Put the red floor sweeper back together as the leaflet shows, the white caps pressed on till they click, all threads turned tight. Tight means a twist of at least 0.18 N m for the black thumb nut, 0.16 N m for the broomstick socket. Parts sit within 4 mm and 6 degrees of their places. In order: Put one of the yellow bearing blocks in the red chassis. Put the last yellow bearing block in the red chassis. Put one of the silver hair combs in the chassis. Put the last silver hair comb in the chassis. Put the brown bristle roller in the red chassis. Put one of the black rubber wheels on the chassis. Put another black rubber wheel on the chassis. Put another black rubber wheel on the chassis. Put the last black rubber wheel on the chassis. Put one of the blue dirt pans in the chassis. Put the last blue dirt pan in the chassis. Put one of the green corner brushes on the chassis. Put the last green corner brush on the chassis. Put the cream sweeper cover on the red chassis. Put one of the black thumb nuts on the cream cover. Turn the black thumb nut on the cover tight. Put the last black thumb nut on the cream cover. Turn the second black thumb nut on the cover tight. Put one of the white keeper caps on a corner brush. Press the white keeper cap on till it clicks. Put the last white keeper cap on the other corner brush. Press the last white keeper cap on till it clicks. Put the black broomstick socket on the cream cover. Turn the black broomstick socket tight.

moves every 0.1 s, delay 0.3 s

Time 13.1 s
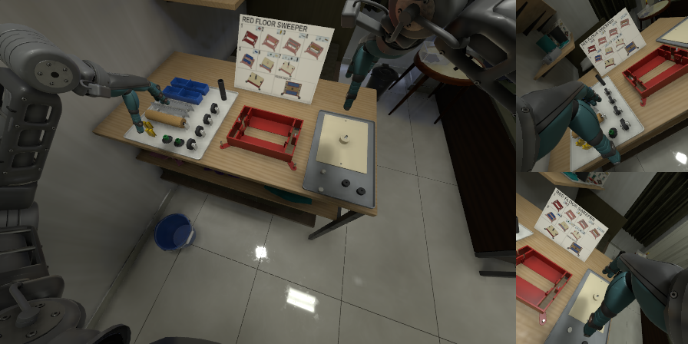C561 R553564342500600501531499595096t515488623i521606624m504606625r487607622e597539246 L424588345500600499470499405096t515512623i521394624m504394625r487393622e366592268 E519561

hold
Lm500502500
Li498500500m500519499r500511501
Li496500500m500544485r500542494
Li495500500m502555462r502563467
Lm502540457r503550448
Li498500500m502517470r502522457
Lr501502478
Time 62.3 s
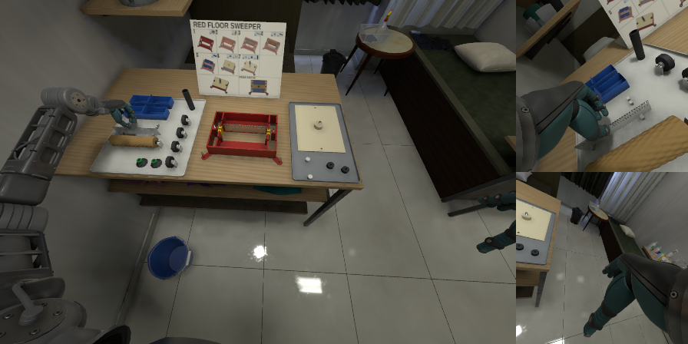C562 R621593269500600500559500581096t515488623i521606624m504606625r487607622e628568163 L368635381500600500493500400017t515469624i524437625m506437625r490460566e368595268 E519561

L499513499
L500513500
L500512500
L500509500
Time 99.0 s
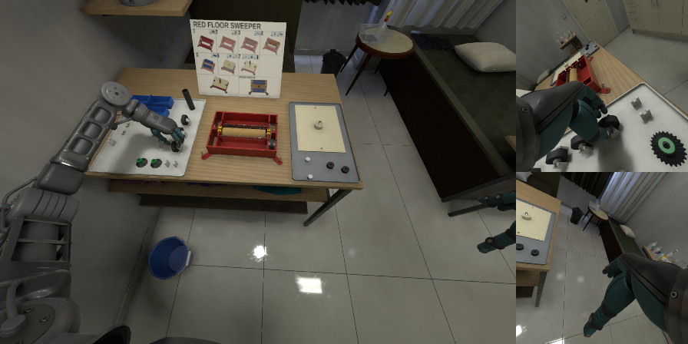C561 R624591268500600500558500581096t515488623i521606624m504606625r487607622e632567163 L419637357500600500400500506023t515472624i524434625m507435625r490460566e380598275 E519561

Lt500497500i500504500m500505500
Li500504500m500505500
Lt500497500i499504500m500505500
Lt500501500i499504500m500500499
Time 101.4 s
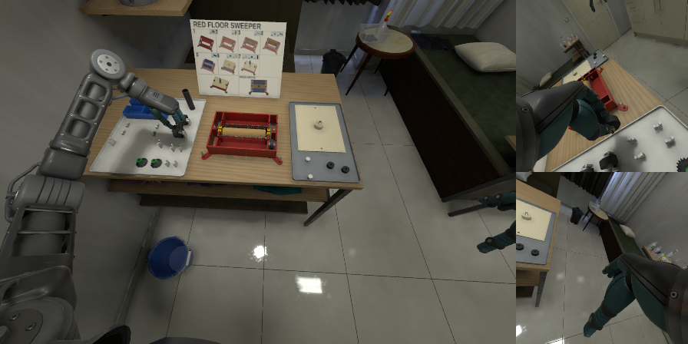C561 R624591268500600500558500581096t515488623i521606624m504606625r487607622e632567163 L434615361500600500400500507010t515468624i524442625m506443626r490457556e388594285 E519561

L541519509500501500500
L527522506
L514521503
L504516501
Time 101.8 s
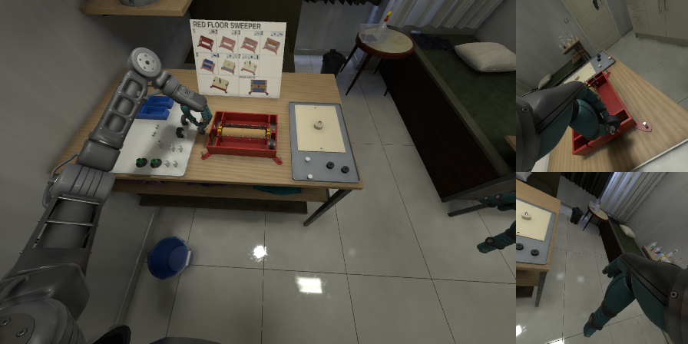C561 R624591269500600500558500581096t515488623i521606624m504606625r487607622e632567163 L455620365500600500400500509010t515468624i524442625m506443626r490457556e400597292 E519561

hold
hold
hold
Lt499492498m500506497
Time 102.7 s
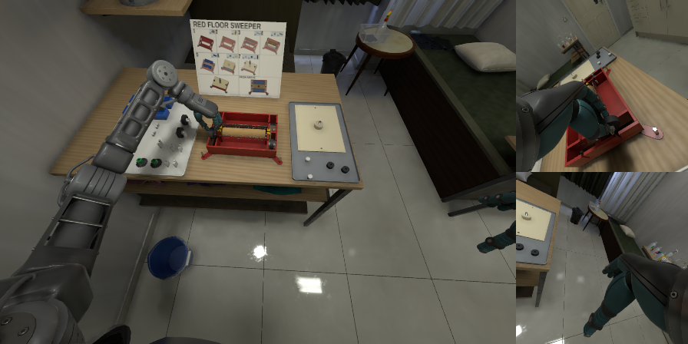C561 R624591268500600500558500581096t515488623i521606624m504606625r487607622e632567163 L459627366500600500400500510010t515468624i524442625m507443625r490457556e403600292 E519561

L500503500
L500504500
L500504500
L500504500
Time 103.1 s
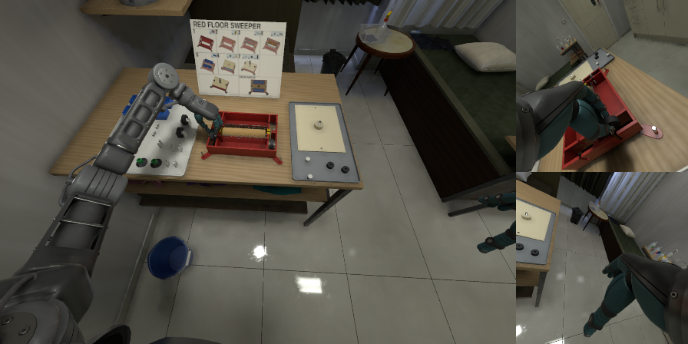C561 R624591268500600500558500581096t515488623i521606624m504606625r487607622e632567163 L459628366501600500401501511010t515468624i524442625m507443625r490457556e403601291 E519561

L500504500
L500505500
L500505500t500491498i500502500m499506497
L500505500
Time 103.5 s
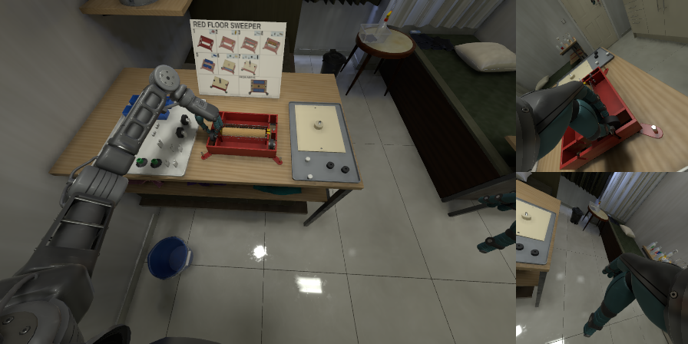C561 R624591268500600500558500581096t515488623i521606624m504606625r487607622e632567163 L459630366501600500401501511010t515468624i524442625m507443625r490457556e403601291 E519561

L499505500
L499505500
hold
hold
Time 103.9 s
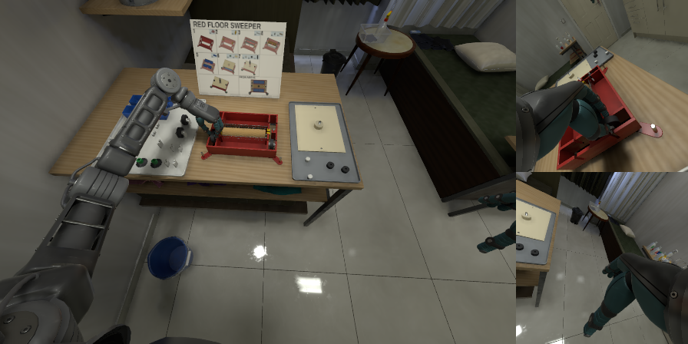C561 R624591268500600500558500581096t515488623i521606624m504606625r487607622e632567163 L459632366501600500401501511010t515468624i524442625m506443625r490457556e403602291 E519561

hold
Lt500494498i499501499m500504498
Lt500499500i500501500m500501500
Lt500502500i500498500m500499500
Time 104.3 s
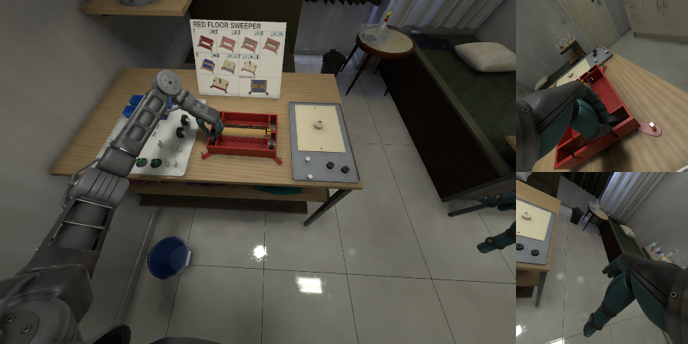C561 R624591268500600500558500581096t515488623i521606624m504606625r487607622e632567163 L459633366501600500401501511010t515468624i524442625m506443625r490457556e403602290 E519561

Lt500504500i500496500m500496500
Lt500505500i500493500m500492500r500500501
Lm500493500r500501505
Lt500501500i500497500r500503506
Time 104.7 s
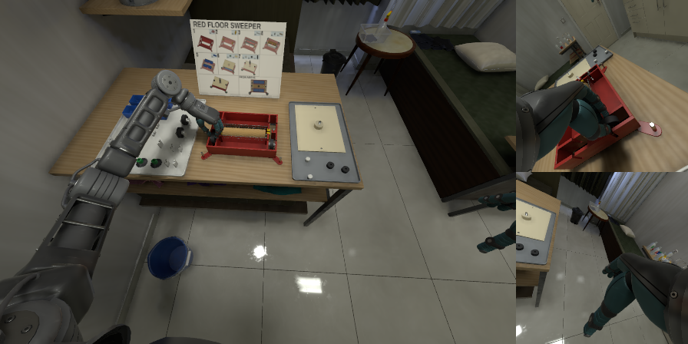C561 R624591268500600500558500581096t515488623i521606624m504606625r487607622e632567163 L459633366501600500401501511013t515470625i524441625m507442626r490457556e403602290 E519561

Lt500499500r500502507
L500497500t500501500i500497500m500497500r500501505
L500488500r500500504
L495480501501500500500e495490502
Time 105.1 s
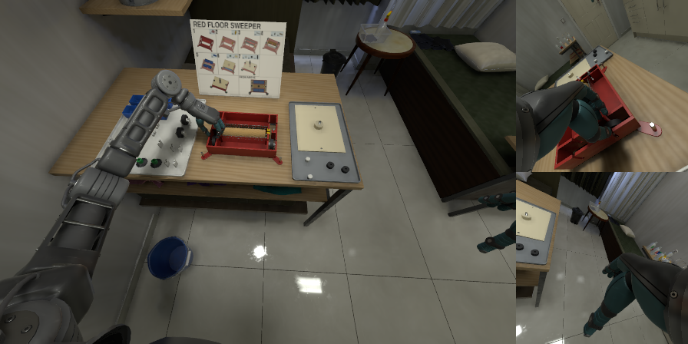C561 R624591268500600500558500581096t515488623i521606624m504606625r487607622e632567163 L459633366501600500401501511023t515473624i524435625m507435626r490459561e403602290 E519561

L481478505504500500500t500501500e487488499
L466482508507499500500
L454488510510498499500
L448495511511498499500
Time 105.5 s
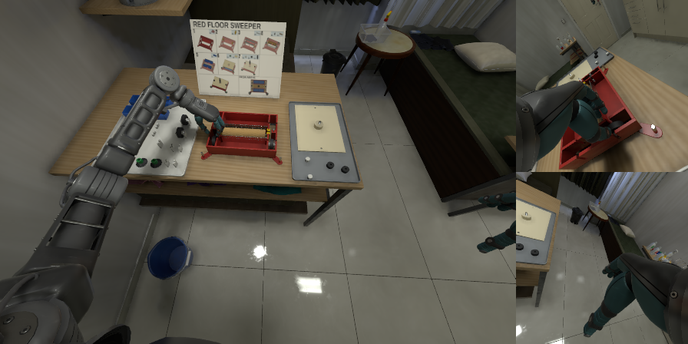C561 R624591268500600500558500581096t515488623i521606624m504606625r487607622e632567163 L457628366501600501401501511027t515474624i524432625m507432626r490460566e401599291 E519561

L445501511512499500500
L448504511511499500500
L455508510510498500500
L465513508508498500500
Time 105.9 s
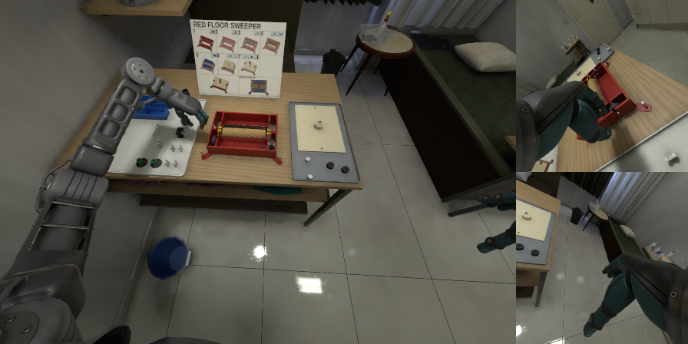C561 R624592268500600500558500581096t515488623i521606624m504606625r487607622e632567163 L438624371502599515400501508027t515474624i524432625m507432626r490460566e390597285 E519561

L478516505505499500500
L490515503503500500500
L497509501
hold
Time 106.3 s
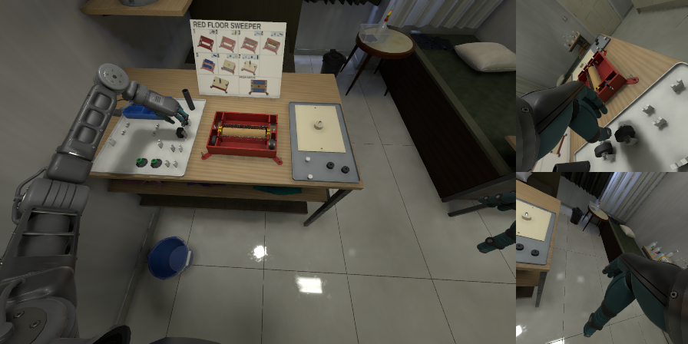C561 R624592268500600500558500581096t515488623i521606624m504606625r487607622e632567163 L421628375502596528400500506027t515474624i524432625m507432626r490460566e384598280 E519561

L500500500
hold
L500502500
L500505500
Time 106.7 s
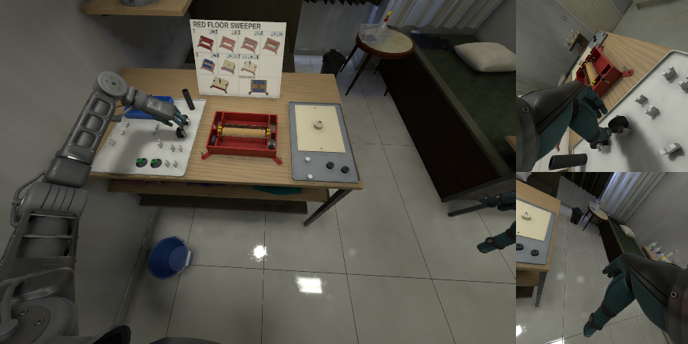C561 R624592268500600500558500581096t515488623i521606624m504606625r487607622e632567163 L420631376502595530400500506028t515474624i524432625m507432626r490460566e384598279 E519561

L500509499
L500512499
L500513499
L500511500
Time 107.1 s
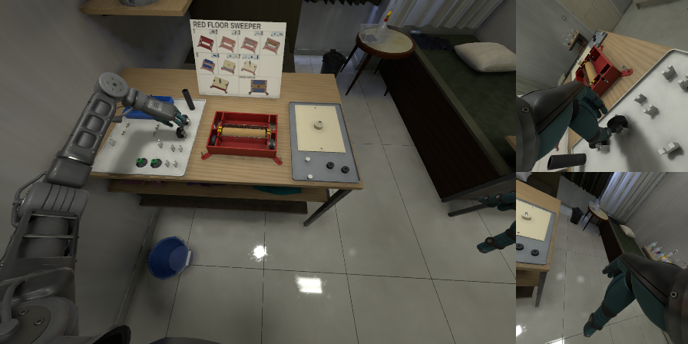C561 R624592268500600500558500581096t515488623i521606624m504606625r487607622e632567163 L420633375502596529400500507028t515474624i524432625m507432626r490460566e384599279 E519561

L500508500
hold
hold
Lt500497500i500503500m500503500
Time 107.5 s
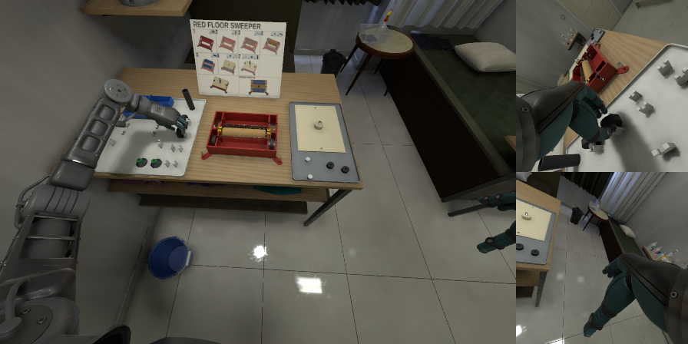C561 R624592268500600500558500581096t515488623i521606624m504606625r487607622e632567163 L420637375502596530400500506028t515474624i524432625m507432626r490460566e384600279 E519561

Lt500494500i500505500m500506500
Li500505500
Lt500495500i500505500m500506500
Lt500495500i500505500m500506500
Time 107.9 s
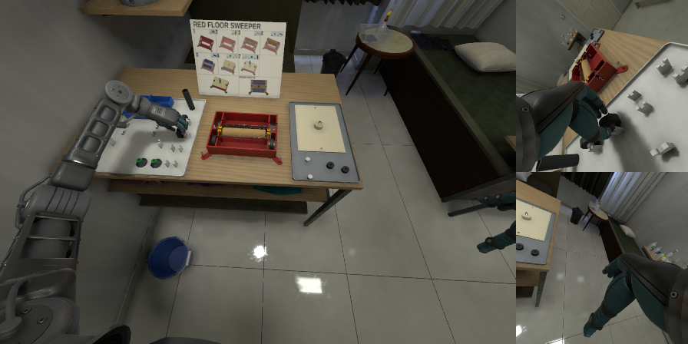C561 R624592268500600500558500581096t515488623i521606624m504606625r487607622e632567163 L420637375502596530400500506022t515472624i524434626m507435626r490460566e384600279 E519561

Lt500496500i500506500m500506500
Lt500500499i500506500m500501500
Lt500497499i499502499m499503498
Lt501491498i499502499m499504498r500500499
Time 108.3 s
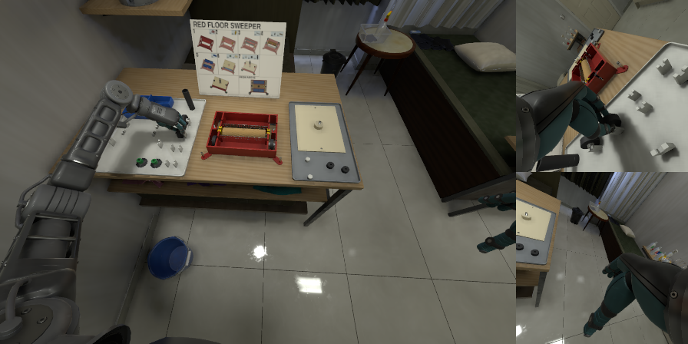C561 R624592268500600500558500581096t515488623i521606624m504606625r487607622e632567163 L420637375502596530400500506011t515467625i524441626m507441626r490460566e384600279 E519561

Lt501488497i499503498m499505498r500500497
Lt501490497
Li499505498r500500497
Lm500506498r500500497
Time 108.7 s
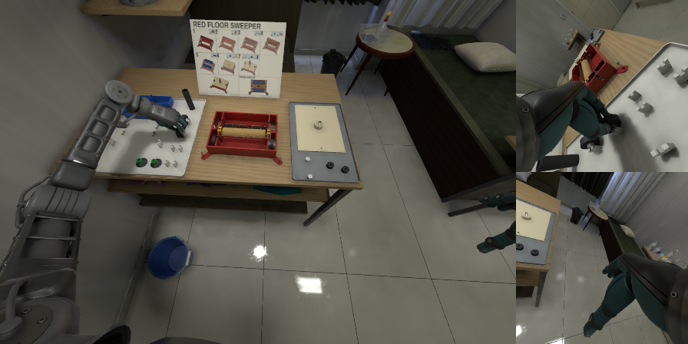C561 R624592268500600500558500581096t515488623i521606624m504606625r487607622e632567163 L419637375502596530400500506010t515466625i524441626m506441626r490460565e384600279 E519561

hold
Lm500505498r500500497
hold
L500493500r500499497
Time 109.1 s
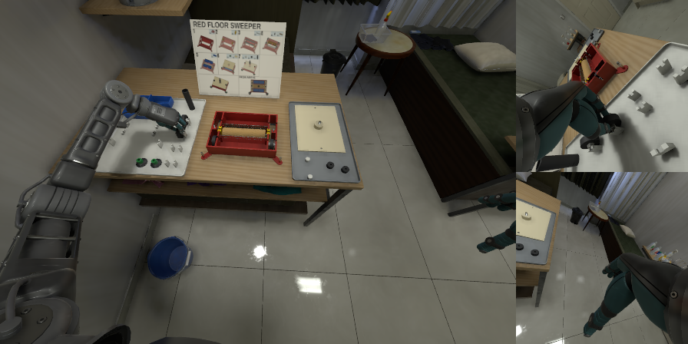C561 R624592268500600500558500581096t515488623i521606624m504606625r487607622e632567163 L420637375502596530400500506010t515466624i524441625m506442626r490460561e384600279 E519561

L500483500
L501470501
L504461501t500491498r500499499
L516458502e503486510
L531460502
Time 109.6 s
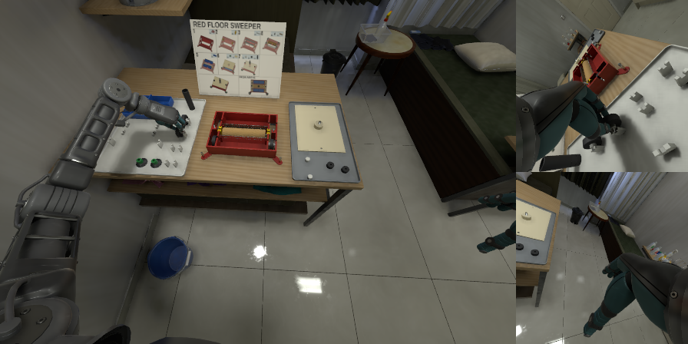C561 R624592268500600500558500581096t515488623i521606624m504606625r487607622e632567163 L420631375502596530400500506010t515466624i524441625m506442626r490459557e384599279 E519561

L545470503i499504499r500499499
L554482504
L558493504499501499500
L559498504
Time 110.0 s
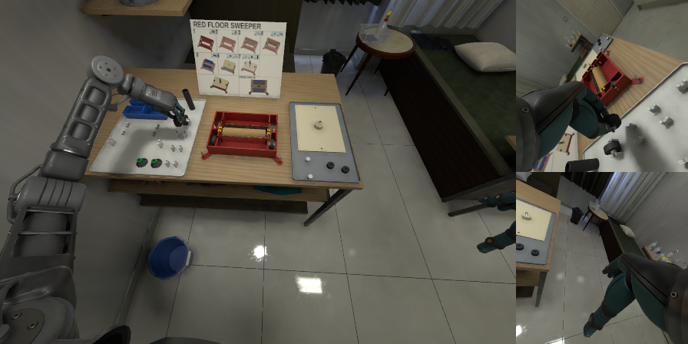C561 R624592268500600500558500581096t515488623i521606624m504606625r487607622e632567163 L428616376501595530400499506010t515466625i524441625m506442626r490458557e387594284 E519561

L559501504
L559501504
L559501504
L559501505501501499500
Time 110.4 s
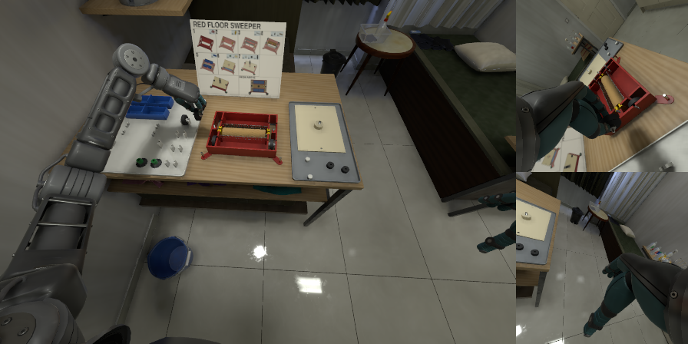C561 R624591268500600500558500581096t515488623i521606624m504606625r487607622e632567163 L452613378502596529400500507010t515466625i523441625m506442626r490457556e399596291 E519561

L559501505
L559501504
L559501504
L559502504e540489511
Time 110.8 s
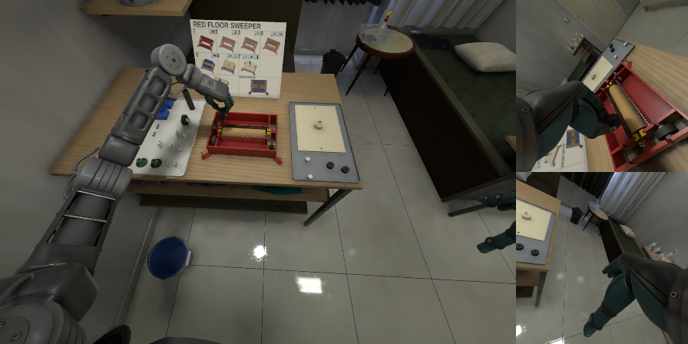C561 R624592268500600500558500581096t515488623i521606624m504606625r487607622e632567163 L476614379503596529400500508010t515466625i523441625m506442626r490457556e414596297 E519561

L558504505500501500500
L556509505
L548517503
L537523502
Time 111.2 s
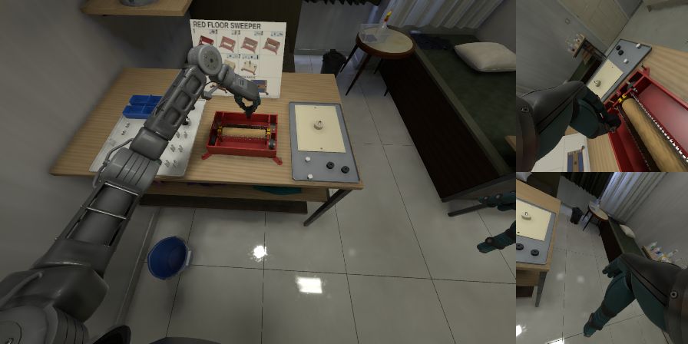C561 R624591268500600500558500581096t515488623i521606624m504606625r487607622e632567163 L501615381503596529400500508010t515466625i523441625m506442626r490457556e431592302 E519561

L521526502
L509522501
L502514500
L500506500t499491497i500504499
